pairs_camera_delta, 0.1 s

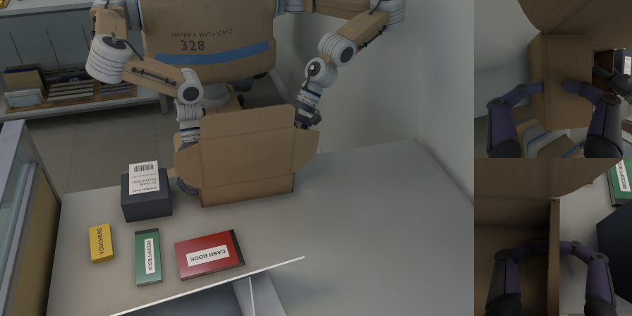R -97 101 1104, 15 99 3, -98 15 -14, 4, tips 0 -11 128, 0 11 129. L 122 -16 1126, -42 88 21, -83 -28 -48, 31, tips 0 24 129, 0 -24 132. Base. Camera 832, -2 -74 -67

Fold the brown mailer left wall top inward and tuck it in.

R: position x=+1 y=+6 z=+7 rotation rx=-0.2 ry=+0.1 rz=+0.0 grip=-4 thumb thumb_x=+0 thumb_y=+16 thumb_z=-11 index index_x=+0 index_y=-27 index_z=-19 | L: position x=+2 y=+13 z=+6 rotation rx=+0.4 ry=+3.6 rz=-5.0 grip=-1 thumb thumb_x=+0 thumb_y=+0 thumb_z=+0 index index_x=+0 index_y=+0 index_z=-1 | base forward=+0 left=+0 turn_left=+0.0
